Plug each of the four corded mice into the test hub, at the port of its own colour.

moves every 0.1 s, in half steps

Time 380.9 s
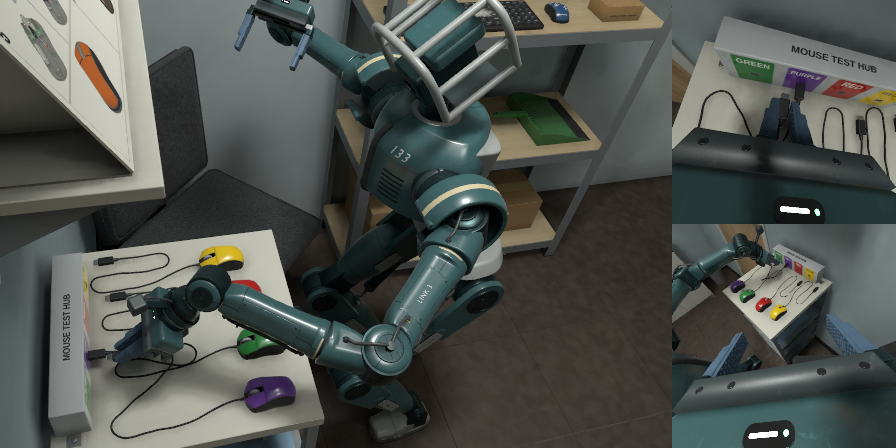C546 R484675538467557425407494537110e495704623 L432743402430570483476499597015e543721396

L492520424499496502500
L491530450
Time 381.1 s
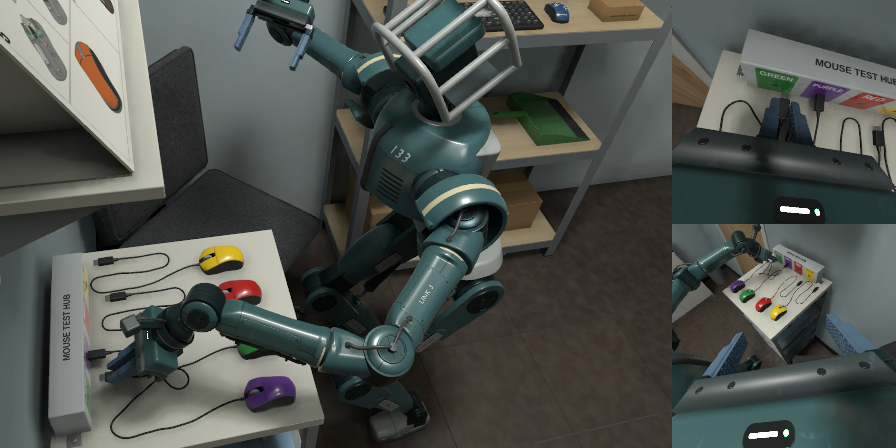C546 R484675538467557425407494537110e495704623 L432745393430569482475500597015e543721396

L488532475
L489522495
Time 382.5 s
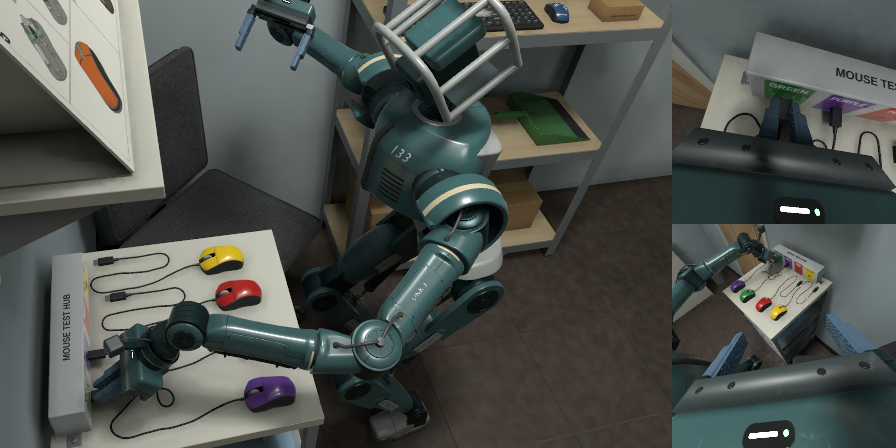C546 R485675538467557425407494537110e495704623 L427750389431570482474500597015e538722399

L477500494
hold
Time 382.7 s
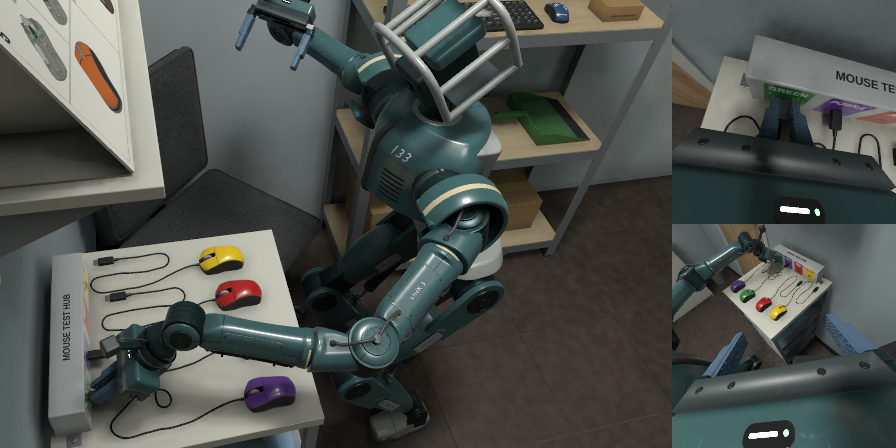C546 R485675538467557425407494537110e495704623 L426750389432571482474500597015e537722400

L490500498
L498500499
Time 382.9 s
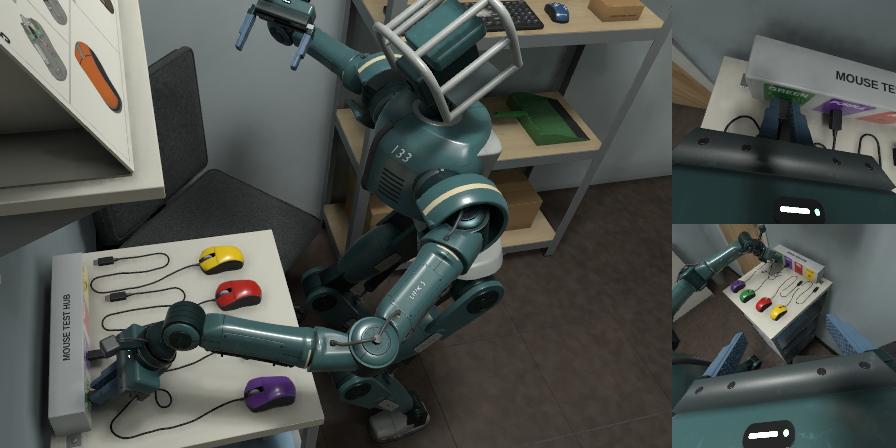C546 R485675538467557425407494537110e495704623 L426750389431571482474500597015e537722400

L503500502
hold
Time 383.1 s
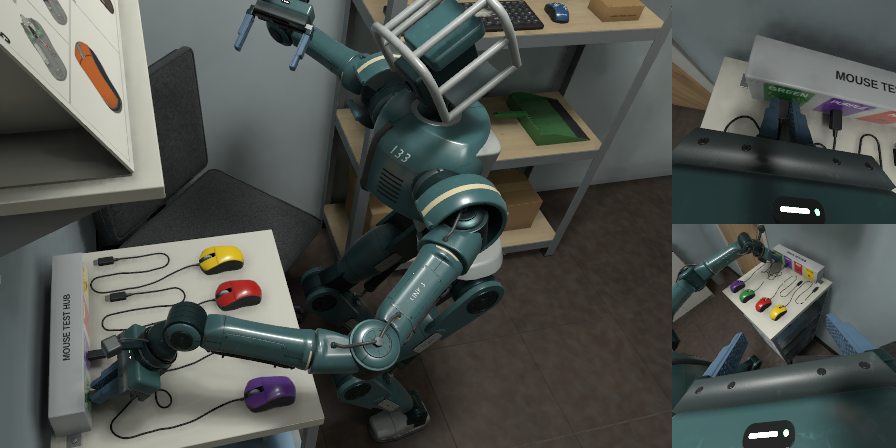C546 R484675538467557425407494537110e495704624 L426750389430569482474500597015e538722399

hold
hold
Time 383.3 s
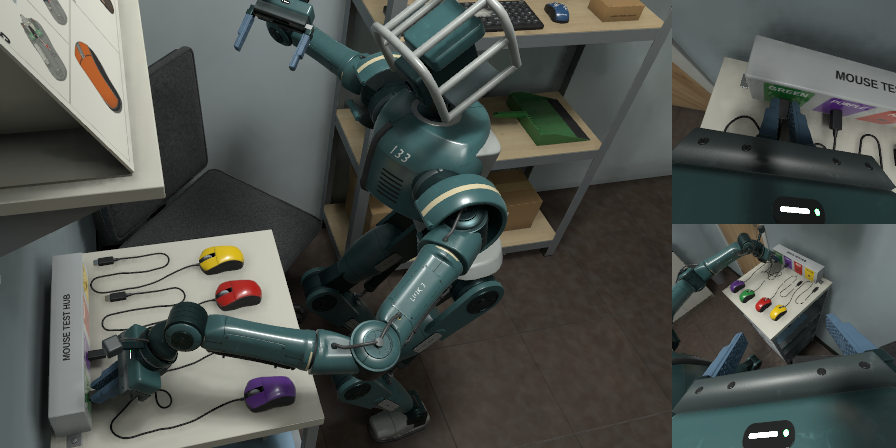C546 R484675538467557425407494537110e495704623 L426750389430569481474500597015e538722399

L501500503500500500510
hold
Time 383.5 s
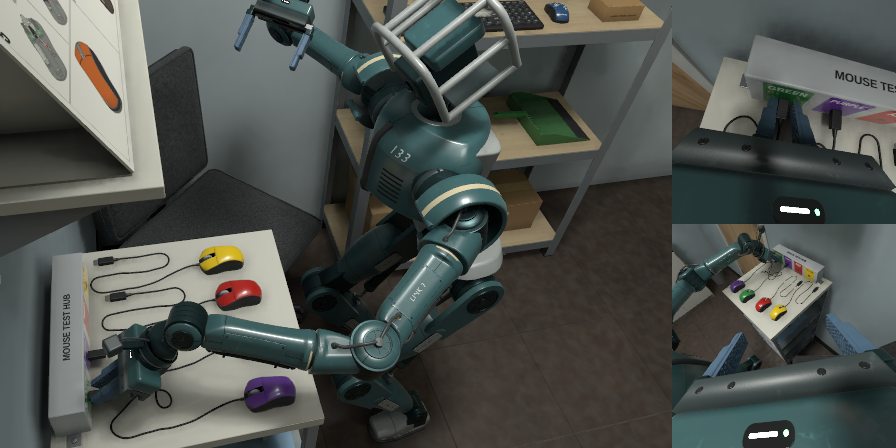C546 R484675538467557425407494537110e495704623 L426750390430569481474500597024e538722399

hold
hold
L504490501
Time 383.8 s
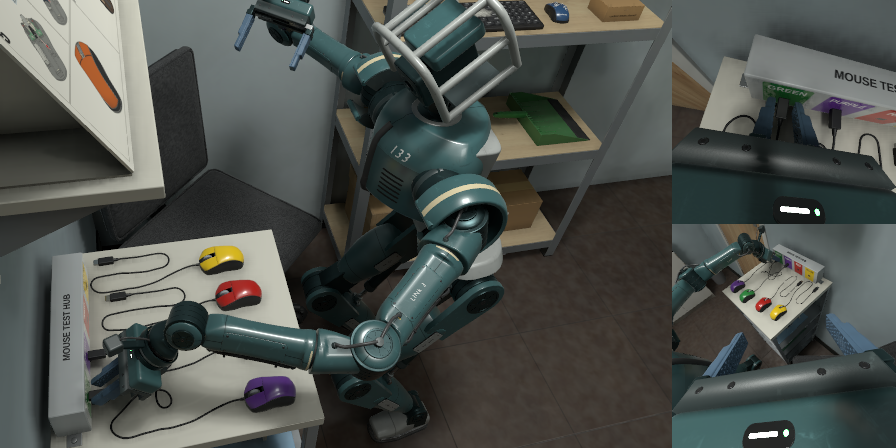C546 R484675538467557425407494537110e495704623 L426750389430569481474500597025e539722399

L507472505
L507462525
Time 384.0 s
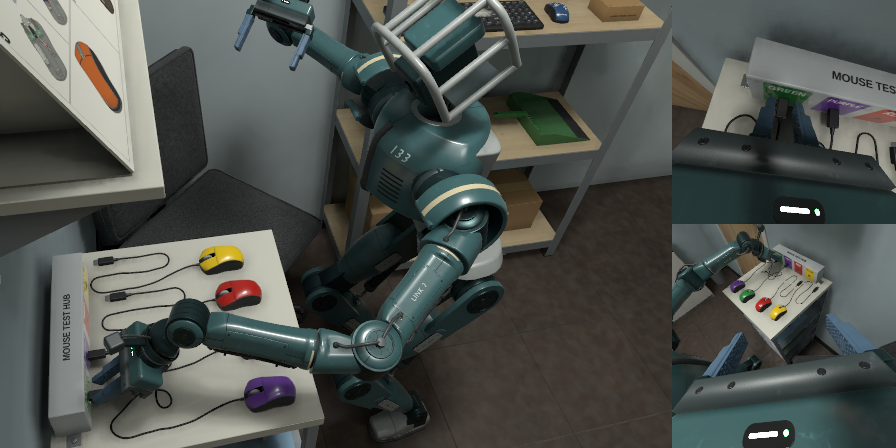C546 R484675538467557425407494537110e495704623 L427747390430569481474500597025e539721399

L506468555
L503482580
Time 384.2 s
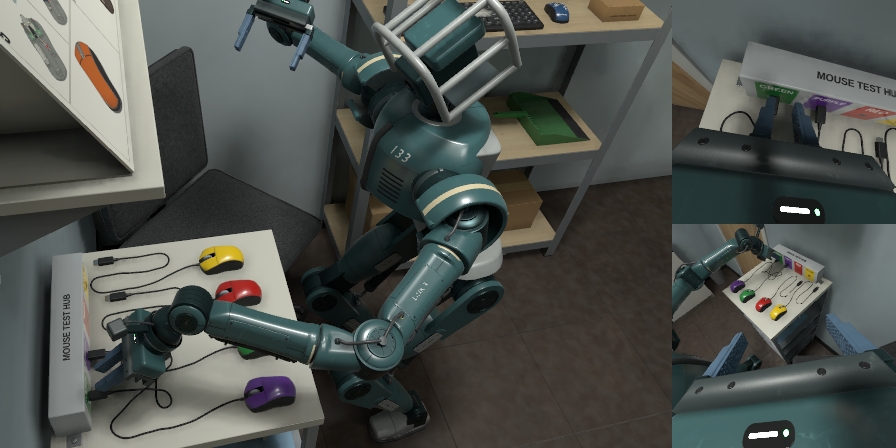C546 R484675538467557425407494537110e495704623 L427743395430569481474500597025e539720399

L500494595
L498502601500498500500
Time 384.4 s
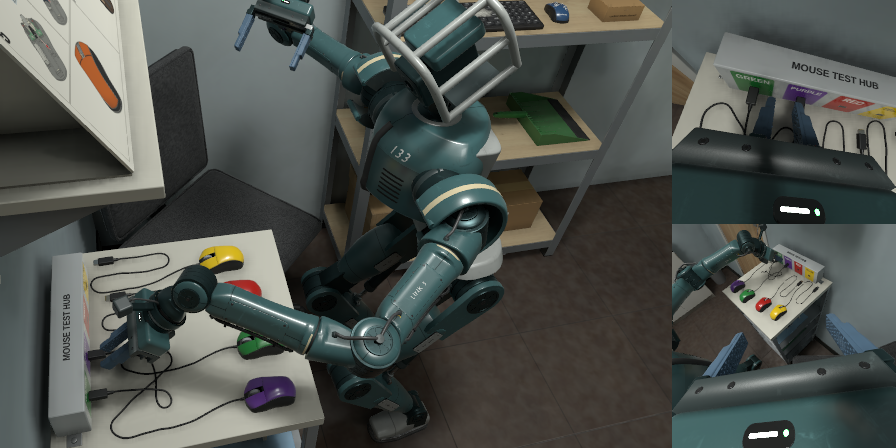C546 R484675538467557425407494537110e495704623 L427742405430569481474500597025e538721400

L497506603e474500521
L497506603
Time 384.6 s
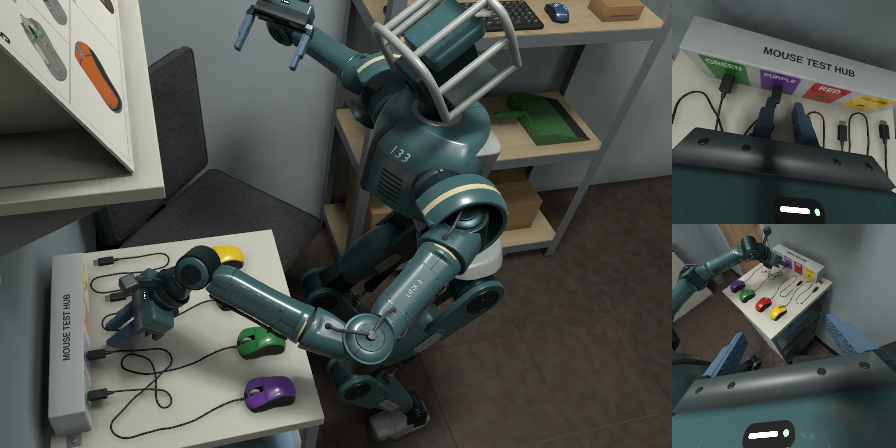C546 R484675538467557425407494537110e495704623 L427743416430569480473500596025e535721402

L496502600
L498502598502498501500
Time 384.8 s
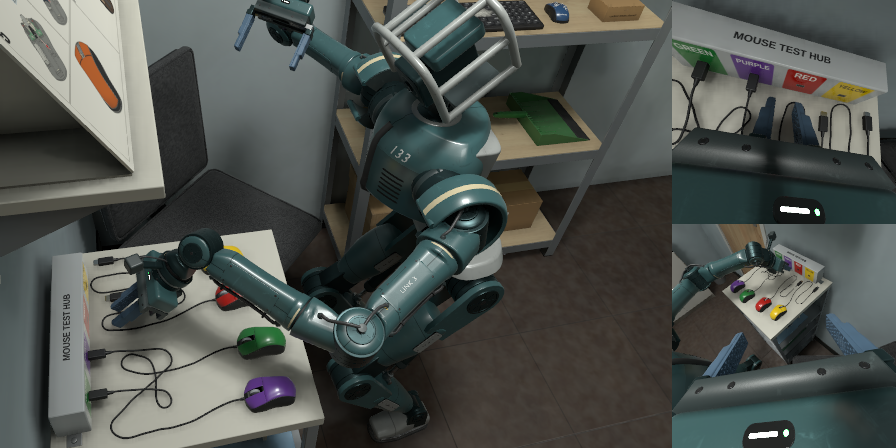C546 R484675538467557425407494537110e495704623 L427743427430569480473500596025e531721405

L498502591
L498504577
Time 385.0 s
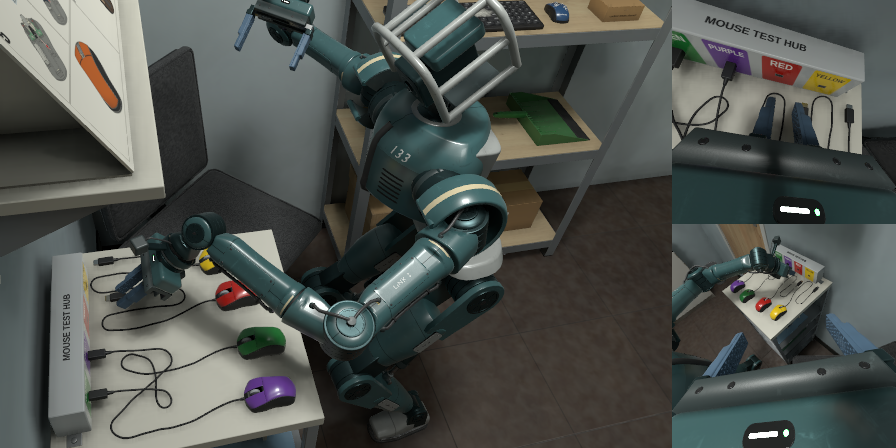C546 R484675538467557425407494537110e495704623 L427744437430569480472499596025e528722409

L497502557
L499502533
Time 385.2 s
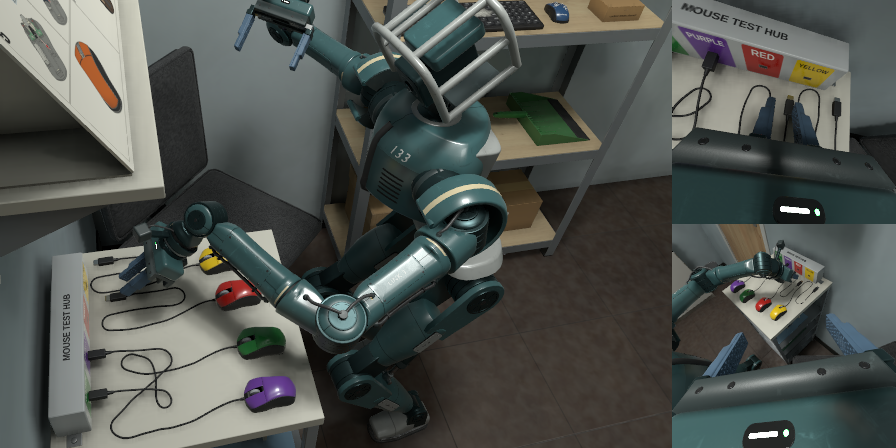C546 R484675538467557425407494537110e495704623 L426744443430569480472500596025e525722412

hold
L501500503
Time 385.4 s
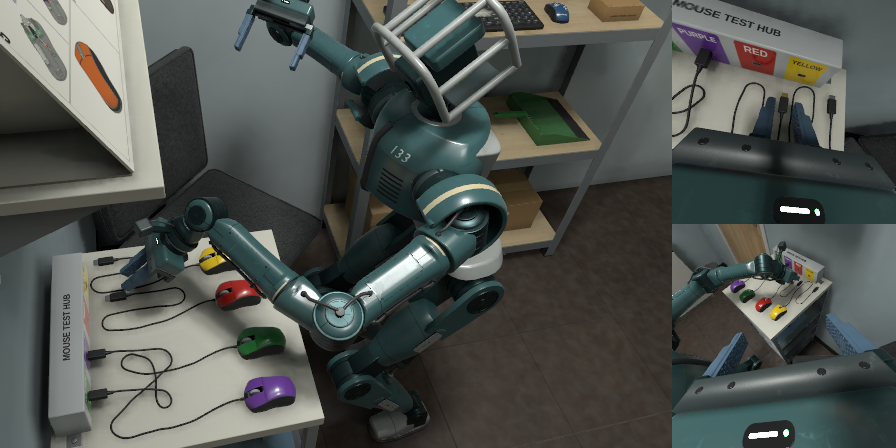C546 R484675538467557425407494537110e495704623 L426744445430568480472500596025e524722413

hold
hold
L491512499
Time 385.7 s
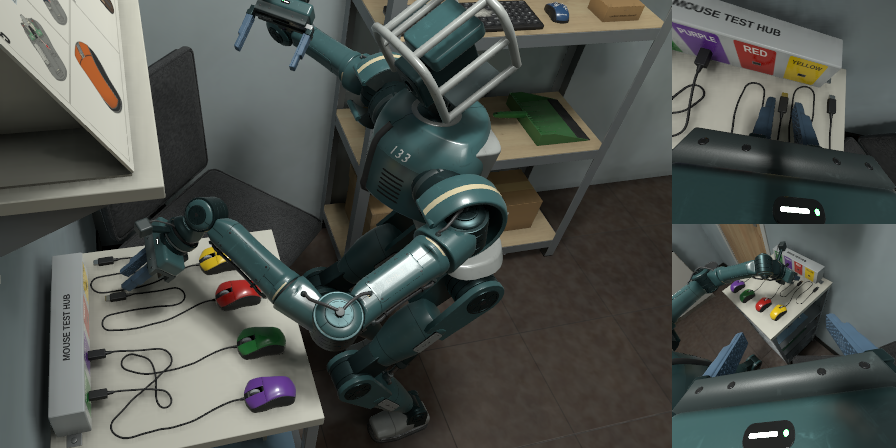C546 R484675538467557425407494537110e495704623 L426744445430569480472499596025e524722413

L480526498
L477540498
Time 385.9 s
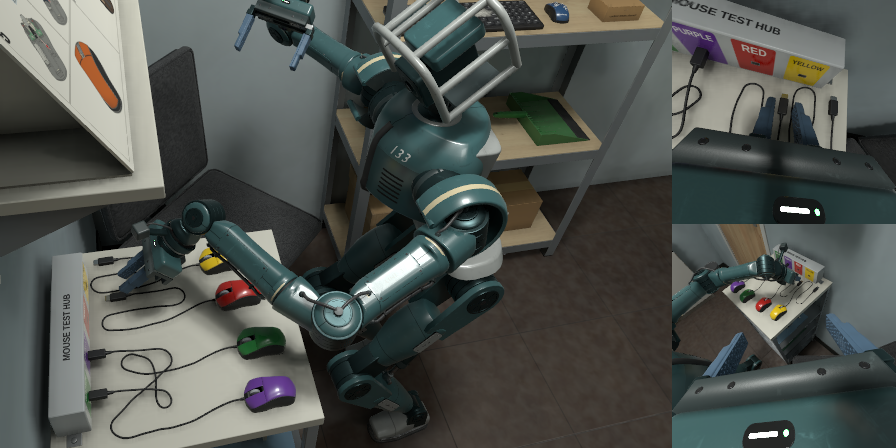C546 R484675538467557425407494537110e495704623 L424746445430569480472499596025e524723414

L477544498
L484540499
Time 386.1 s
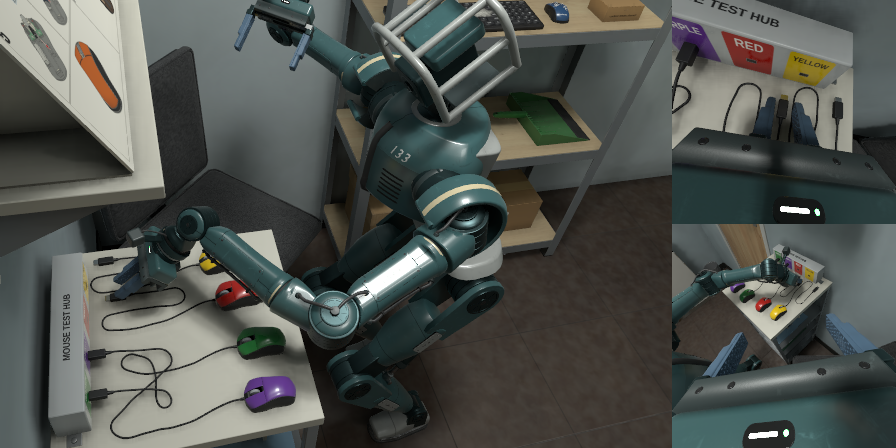C546 R484675538467557425407494537110e495704623 L422751445430569480472499596025e523725415

L493530500
L497516501
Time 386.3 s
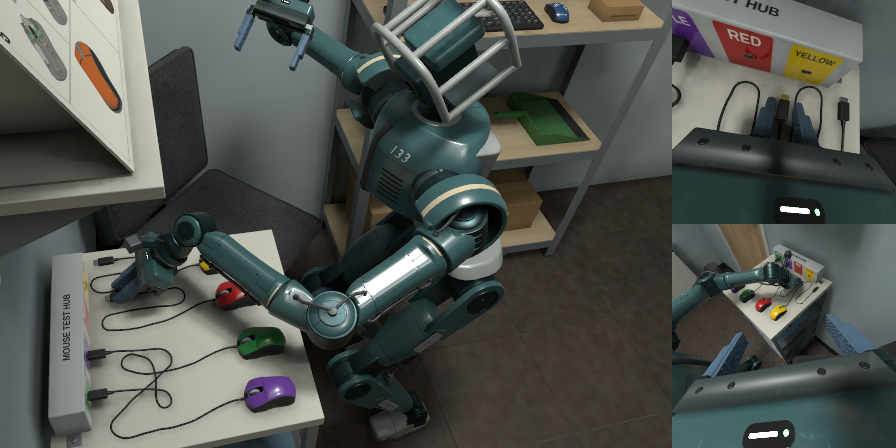C546 R484675538467557425407494537110e495704623 L421755445430569480472500596025e523726416

hold
hold
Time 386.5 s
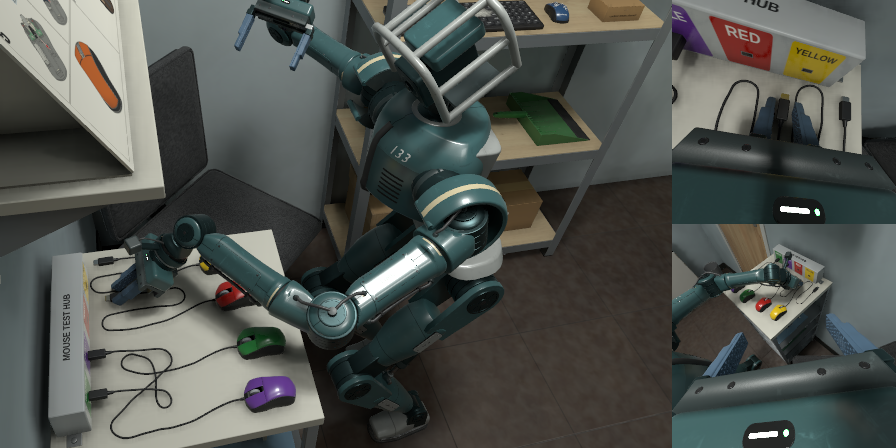C546 R484675538467557425407494537110e495704623 L421755445430569480472499596025e523727416

hold
L500500500498500499475
hold
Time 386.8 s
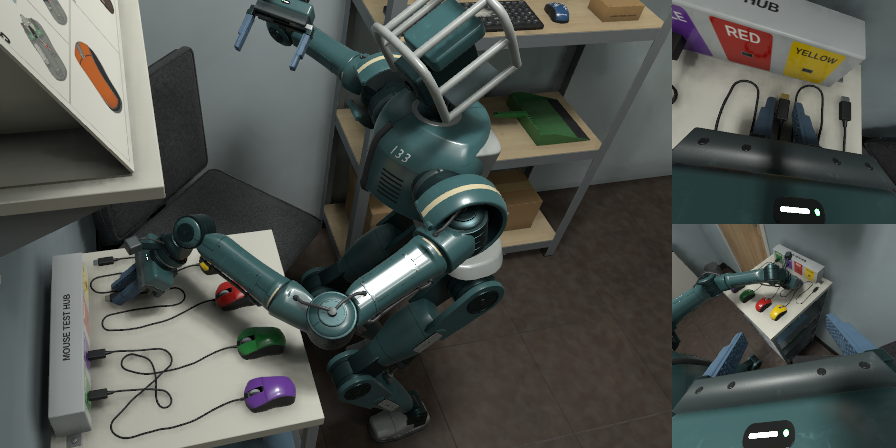C546 R484675538467557425407494537110e495704623 L421755445430569480472500596023e523727416

L500502500500500500500
hold
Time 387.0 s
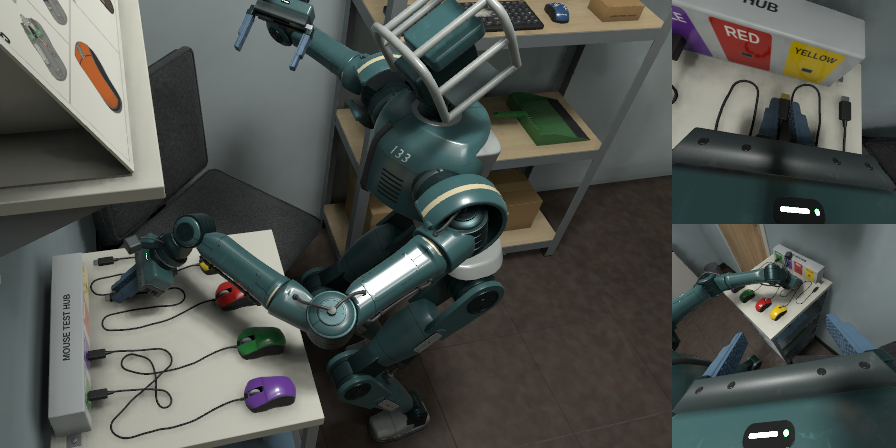C546 R484675538467557425407494537110e495704623 L421755445430569480472500596015e522727416

hold
hold
L501494498
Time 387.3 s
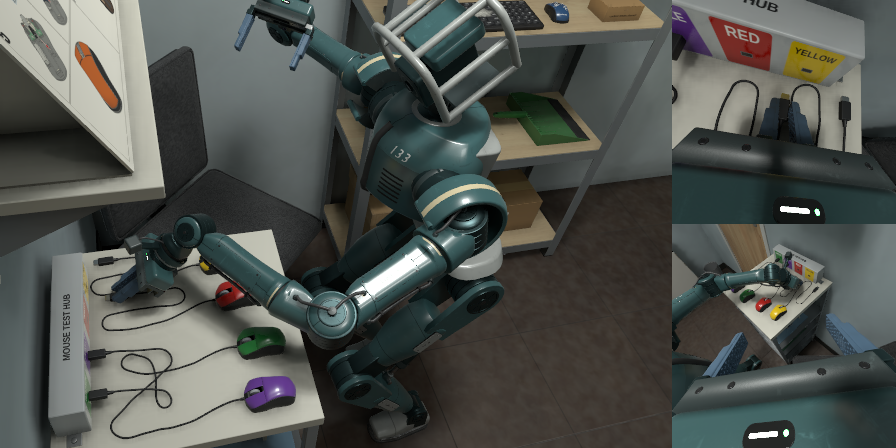C546 R484675538467557425407494537110e495704623 L421755445430569480472500596015e523727416

L502480497
L504468481
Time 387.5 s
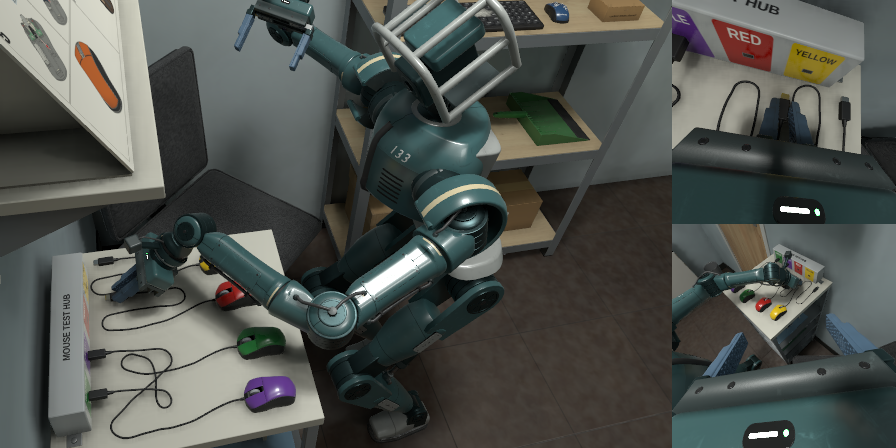C546 R484675538467557425407494537110e495704623 L421754444430569480472500596015e523726416

L509468460
L507480441500502500500
